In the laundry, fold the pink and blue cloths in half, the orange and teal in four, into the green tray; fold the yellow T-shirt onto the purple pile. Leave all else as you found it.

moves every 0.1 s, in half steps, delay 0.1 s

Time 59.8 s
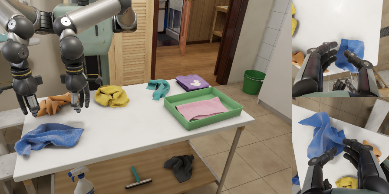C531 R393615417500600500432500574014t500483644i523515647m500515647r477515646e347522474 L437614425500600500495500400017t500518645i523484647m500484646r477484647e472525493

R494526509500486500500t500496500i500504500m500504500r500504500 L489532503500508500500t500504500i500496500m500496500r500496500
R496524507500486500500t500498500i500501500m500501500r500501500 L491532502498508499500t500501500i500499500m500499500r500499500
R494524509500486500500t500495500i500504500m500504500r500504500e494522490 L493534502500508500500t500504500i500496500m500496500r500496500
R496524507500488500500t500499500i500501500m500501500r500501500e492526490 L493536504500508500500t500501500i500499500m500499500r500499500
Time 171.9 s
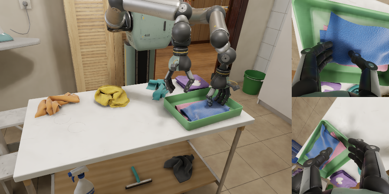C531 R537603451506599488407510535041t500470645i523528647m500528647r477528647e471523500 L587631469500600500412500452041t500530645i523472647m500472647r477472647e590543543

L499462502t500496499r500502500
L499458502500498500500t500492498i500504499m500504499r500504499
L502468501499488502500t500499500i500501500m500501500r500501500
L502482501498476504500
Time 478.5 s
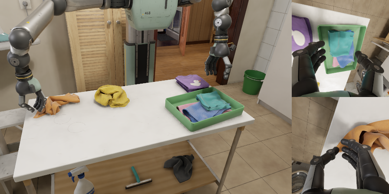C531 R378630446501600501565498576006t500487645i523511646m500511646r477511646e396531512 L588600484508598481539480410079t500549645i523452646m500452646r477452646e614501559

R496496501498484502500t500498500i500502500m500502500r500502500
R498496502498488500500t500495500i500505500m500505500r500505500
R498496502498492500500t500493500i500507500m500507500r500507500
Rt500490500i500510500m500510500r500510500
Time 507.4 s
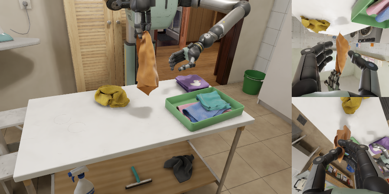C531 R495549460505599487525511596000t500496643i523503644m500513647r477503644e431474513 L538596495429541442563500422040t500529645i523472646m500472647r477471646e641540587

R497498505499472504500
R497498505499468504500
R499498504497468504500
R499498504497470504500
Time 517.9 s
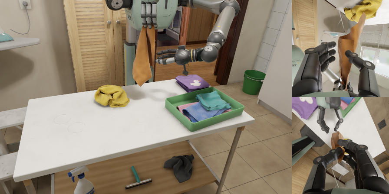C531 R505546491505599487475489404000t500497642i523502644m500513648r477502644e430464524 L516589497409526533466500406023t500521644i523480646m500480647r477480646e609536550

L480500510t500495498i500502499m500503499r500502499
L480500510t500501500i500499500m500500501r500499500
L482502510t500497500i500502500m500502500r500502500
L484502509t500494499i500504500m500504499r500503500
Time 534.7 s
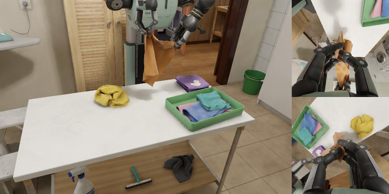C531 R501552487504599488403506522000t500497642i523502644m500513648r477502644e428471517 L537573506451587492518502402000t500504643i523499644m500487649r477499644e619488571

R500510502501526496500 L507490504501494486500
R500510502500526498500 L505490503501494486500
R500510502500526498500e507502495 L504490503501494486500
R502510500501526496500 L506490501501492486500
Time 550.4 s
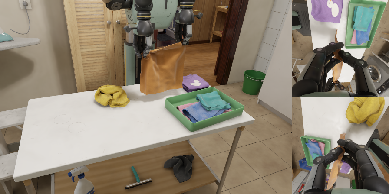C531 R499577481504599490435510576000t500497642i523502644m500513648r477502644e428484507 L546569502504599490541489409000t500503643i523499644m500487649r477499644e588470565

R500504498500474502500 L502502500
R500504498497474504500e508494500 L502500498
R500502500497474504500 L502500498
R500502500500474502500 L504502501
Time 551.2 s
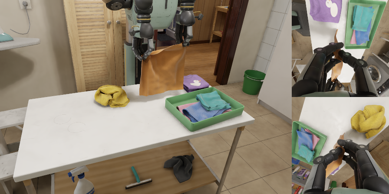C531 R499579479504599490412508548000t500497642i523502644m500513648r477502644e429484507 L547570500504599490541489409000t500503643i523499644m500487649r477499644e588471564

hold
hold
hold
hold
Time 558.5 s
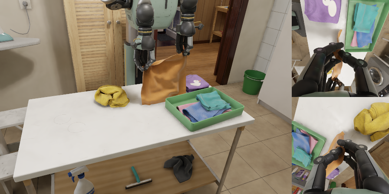C531 R500591477504600491413507548000t500497643i523501644m500513648r477501644e432492501 L548581499504600492541491409000t500503643i523499644m500487649r477499644e589477559

R484522536505506503500 L484522540504500503500
R486522536504504501500 L484522540504500503500e501506496
R486522536504504501500 L484524538504500501500
R485520534504506503500 L484522536504500501500
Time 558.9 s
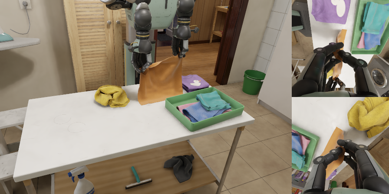C531 R497597485502600495414504552000t500497643i523501644m500513648r477501644e430495500 L544587507502600495541495409000t500503643i523499644m500487649r477499644e591479558

R487520534504506503500 L484522536504500503500
R489522534504506501500 L486524536504500503500
R489520534502506500500 L488524536
R487520534502506500500e489528494 L486522538504500501500
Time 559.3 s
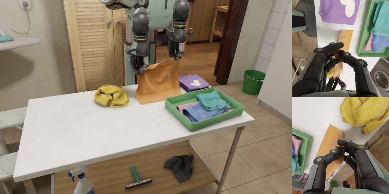C531 R494602492501600498417502556000t500497643i523501644m500513648r477501644e428498500 L541592514501600498541498409000t500503643i523499644m500487649r477499644e592481557

R487522532504506501500e491532492 L484522536
R487524532504506503500 L485526534504500503500
R487524532505508503500 L487528534505500503500
R490524529505512503500 L489526532505500503500
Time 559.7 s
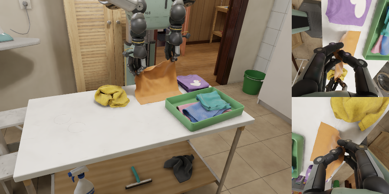C531 R491608499500600500420500559000t500497643i523501644m500513648r477501644e426503498 L537598522500600500541500409000t500503643i523499644m500487649r477499644e592484555

R490526531507512504500 L487528534506500501500
R488526530507512504500 L487528534506500501500
R488528530505512503500 L487530532505500503500
R490526527505512503500 L488528528504500503500e496518489
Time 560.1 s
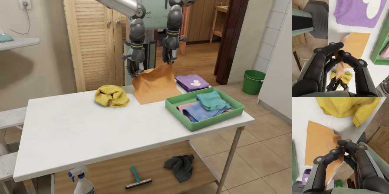C531 R489613504498600505424495565000t500497642i523501644m500513648r477501644e426507497 L535603528498600504541504409000t500503643i523499644m500487649r477499644e592489552

R494520521505510503500 L491524525504500503500e494514491
R495514515504506503500 L494516519
R496506509 L498508512502500500500
R499500506500502500500
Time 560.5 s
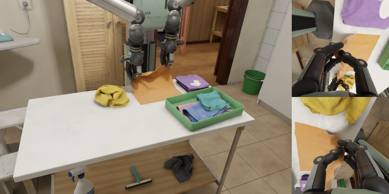C531 R486619509496599509430490571000t500497642i523501644m500513648r477501644e427510496 L532610534496600507541508409000t500503643i523499644m500487649r477499644e591492550

L502498502
R502498502
hold
hold
hold
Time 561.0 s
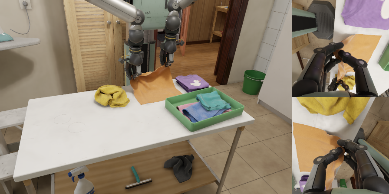C531 R486619509496599509431490572000t500497642i523501644m500513648r477501644e427511496 L532610534496600508541509409000t500503643i523499644m500487649r477499644e591492550

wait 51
R506500499500504502500 L507500497
R509502494500508502500 L515502489
R515504489500512502500 L522506482
R519506488498516502500 L525508477502500502500
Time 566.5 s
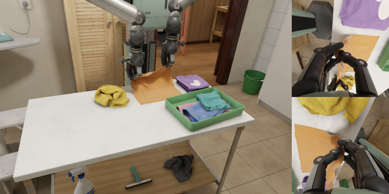C531 R487620508495599510434490575000t500497642i523501644m500513648r477501644e428511495 L534610532496600508541509409000t500503643i523499644m500487649r477499644e591492550

R517506487498518502500 L526510473
R515506487500518502500 L524510472502500500500
R511506486500518502500 L520510471502500500500
R509506486498516500500 L519514469504500501500
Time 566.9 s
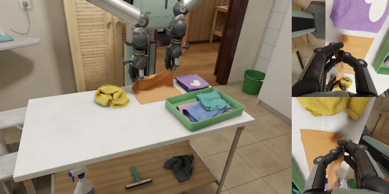C531 R491621505495599510445489583000t500497642i523501644m500513648r477501644e431512494 L539613526495599510541511409000t500503643i523499644m500487649r477499644e594495550

R509508486498514500500 L516516471504500503500
R510508484498514502500e517502495 L516518471504500503500
R510508484500516502500e517500495 L517518469504500503500
R507508485500516502500 L514518470504500503500
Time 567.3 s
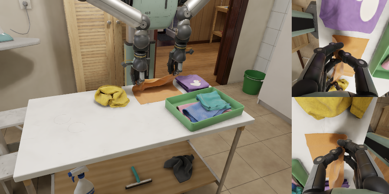C531 R492623501496599509455490589000t500497642i523501644m500513648r477501644e433513493 L542617519494599513540515410000t500503642i523499644m500487649r477499644e594498548

R507510487498516502500 L514520472504500501500
R507512485498518502500 L514522472504500501500
R507514485498518502500 L513522474
R509514486496520501500 L513524474502500502500
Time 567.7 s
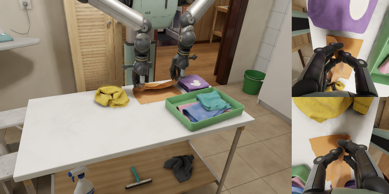C531 R494626497495599509467490594000t500497642i523501644m500513648r477501644e435515493 L545622512493598517540518410000t500503642i523499644m500487649r477499644e592503546

R509514487496520499500 L513526476504500503500e498538489
R509516487496520499500 L512526480e498542489
R509518487496520501500 L512528482502500500500e494544489
R507516487498520502500 L510530482502500500500e494546489
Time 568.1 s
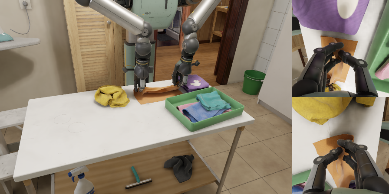C531 R496630493497600507482492598000t500497642i523501644m500513648r477501644e437518492 L548628506491598519540521411000t500503642i523499644m500487649r477499644e591511543

R506514491498516500500 L509526487
R503510495498510500500 L506518491
R502504500498506500500 L503508496
R502498502
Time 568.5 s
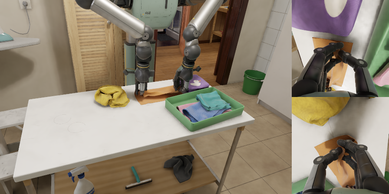C531 R496633491497600506493493600000t500497642i523501644m500513648r477501644e438520491 L549633503491598520540522411000t500503642i523499644m500487649r477499644e590518542

hold
hold
hold
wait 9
L501498504502500500500
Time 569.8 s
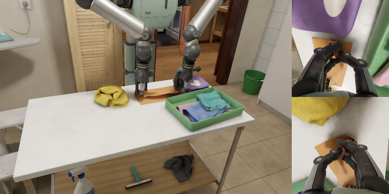C531 R497633491497600506493494600000t500497642i523501644m500513648r477501644e438520491 L549633503491598520540522411000t500503642i523499644m500487649r477499644e590518542

hold
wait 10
R500498502 Lt500493497
R500498502498502500500t500503498i500502501m500490496r500502501 Lt500497498i500498500m500511495r500498501
R500498500498504500500t500497501i500505502m500493498r500505502 L502498500t500502501i500495502m500508497r500495503
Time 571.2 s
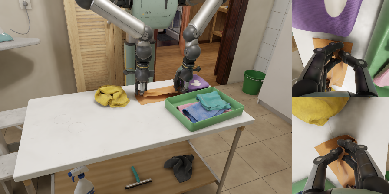C531 R496633491497600506493494600000t500497642i523501644m500513648r477502644e438520491 L549633503491597521540523411000t500503643i523499644m500487649r477499644e589518541

R500498500t500490503i500511503m500499499r500510503 Lt500510502i500490502m500502497r500489503
R500498500498502500500t500492502i500506502m500496498r500506502 L502498500t500507502i500494502m500505497r500494502
R500498498498504500500t500489502i500507501m500499498r500507501 L502498500t500510502i500493501m500501498r500493501
R500496498t500496500i500502500m500499499r500502500 L502498498t500505501i500497501r500498500
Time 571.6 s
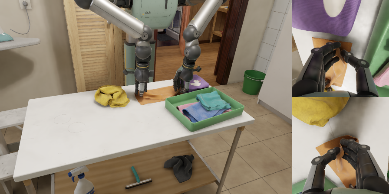C531 R496633490498600505496495600003t500490645i523509646m500511647r477509646e437520491 L549633502491597521540523411002t500510644i523492646m500490646r477491646e589518541

R498496498498502500500t500495500i500505500m500504500r500505500 L502498498t500506500i500495500m500496500r500495500
R499498496498504500500t500499500i500502500m500502500r500502500 L502498498t500502500i500498500m500498500r500498500
R501498496t500496500i500505500m500505500r500505500 L502498498t500504500i500495500m500495500r500495500
R501496496498502500500t500498500i500502500m500502500r500502500 L502496498t500502500i500498500m500498500r500498500
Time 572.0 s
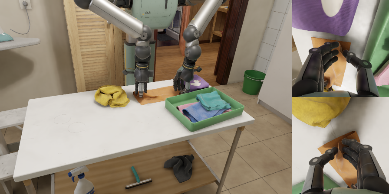C531 R496633489498600504499496600010t500485645i523513646m500513646r477513646e436520492 L550633502491597521540523411010t500515645i523487646m500488646r477488647e589518541

R501496496498502500500t500495500i500505500m500505500r500505500 L504496499498500500500t500505500i500495500m500495500r500495500
R501496496t500498500i500502500m500502500r500502500 L505494497496500499500t500507500i500493500m500493500r500493500
R499492494t500495500i500505500m500505500r500505500 L505490495494500499500t500506500i500494500
R500488492t500498500i500502500m500502500r500502500 L506486493492500498500t500501500i500499500m500499500r500499500
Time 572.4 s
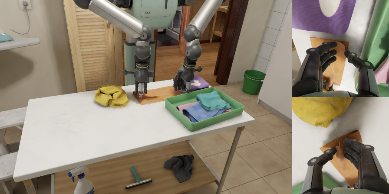C531 R496632487499600503499497600017t500482645i523517646m500517646r477517646e436520492 L550632500492598519540521411021t500520645i523481646m500482646r477482646e589518541

R500486492t500495500i500505500m500505500r500505500 L506482491493500496500t500502500i500498500m500498500r500498500
R500484492t500498500i500502500m500502500r500502500 L506478493493500496500t500502500i500498500m500498500r500498500
R499480494498502502500t500495500i500505500m500505500r500504500 L503474496493502496500t500503500i500497500m500497500r500497500
R501476496t500498500i500502500m500502500r500501500 L500470502493506496500t500502500
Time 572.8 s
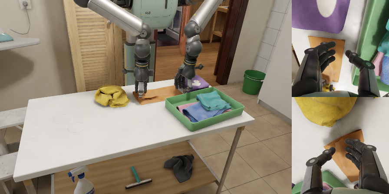C531 R496630485499600503499497600025t500478645i523521646m500521646r477521646e435519492 L551629498494599514540516410025t500522645i523479646m500479646r477479647e590514542

R500468498498500500500t500495500i500504500m500505500r500504500 L498462510491510496500t500504500i500497500m500497500r500497500
R498460500t500498500i500501500m500502500r500502500 L496456518488514498500t500502500i500498500r500498500
R498450500496500499500t500495500i500504500m500504500r500505500e488470508 L492448527486516497500t500504500i500496500m500496500r500496500
R500448502496500499500t500498500i500502500m500501500r500502500e486466509 L490444531489514496500t500502500i500498500m500498500r500498500
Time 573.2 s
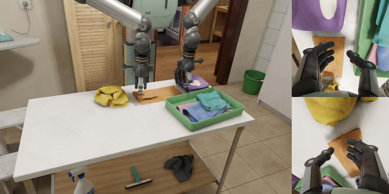C531 R495622484499600502500498600033t500474645i523524646m500525646r477524646e434515493 L551620500497600506532507406032t500526645i523476646m500476646r477476647e592507545

R500454502498500500500t500495500i500505500m500504500r500505500 L490452529493512496500t500504500i500496500m500497500r500496500
R498466502498500500500t500493500i500507500m500507500r500507500 L494464521495508497500
R500480500 L498480512496504499500t500502500i500498500
hold
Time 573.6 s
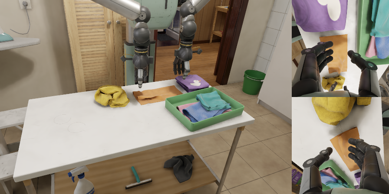C531 R495613484500600499500501600044t500469645i523530647m500530647r477530646e431510495 L549611505500600500525500403039t500529645i523472647m500473646r477472647e595498549

hold
hold
R501498506502506500500t500499500i500501500m500501500r500501500 L501498504
R500498510502514498500t500498500i500502500m500502500r500502500
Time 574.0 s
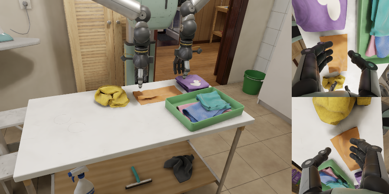C531 R495613484500600500501500600049t500466645i523533647m500533646r477533646e431509495 L549610505500600499525500403039t500529645i523472647m500473646r477472647e595497550

R500500512502524498500
R500502512505530497500
R501504513505532497500t500498500i500502500m500502500r500502500
R501506513505532497500
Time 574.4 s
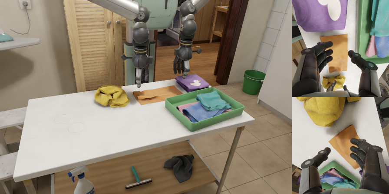C531 R495613486501600502517497599052t500465645i523534646m500534646r477534646e429511495 L549610505500600499525500403039t500529645i523472647m500473646r477472647e595497550

R502506511505532497500t500498500i500502500m500502500r500502500
R500508508505532497500t500498500
R500510508505532497500t500498500i500502500m500502500r500502500e494508501
R502510509505532497500t500498500
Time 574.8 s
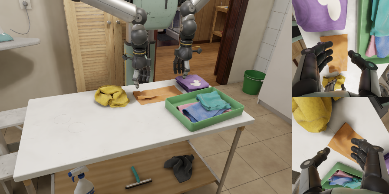C531 R495616488505600506543493590055t500463645i523536646m500536646r477536646e426514496 L549610505500600500525500403039t500529645i523472647m500473646r477472647e595497550

R503510507505532497500t500498500i500502500m500502500r500502500
R503512507507532497500t500498500
R503514507507532497500t500497500i500502500m500502500r500502500
R503514505505532497500t500498500
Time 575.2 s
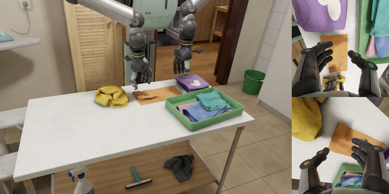C531 R496619489509599509564487576059t500461645i523538646m500538646r477538646e424516496 L549610505500600500525500403039t500529645i523472647m500473646r477472647e595497550

R501514504505530497500t500497500i500502500m500502500r500502500
R501514504505530497500t500498500
R503516505502528498500i500502500m500502500r500502500
R504518503502522498500
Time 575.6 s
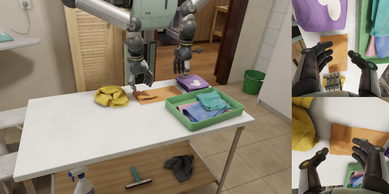C531 R496622489514599510580483558063t500459645i523539646m500539646r477539646e421520496 L549610505500600500525500403039t500529645i523472647m500473646r477472647e595497550

R504522501503518496500
R504526501501516496500
R502530498500514498500
R503530496500514498500e505516497
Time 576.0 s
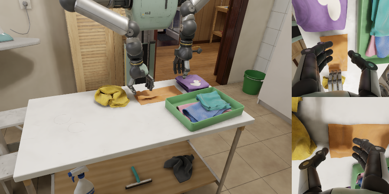C531 R497628489517598509586481547064t500458645i523540646m500540646r477540646e420524497 L549610505500600500525500403039t500529645i523472647m500473646r477472647e595497550

R504524499500510498500e505512497
R504516501500508498500e503506496
R502508500e503502496
Re500504498
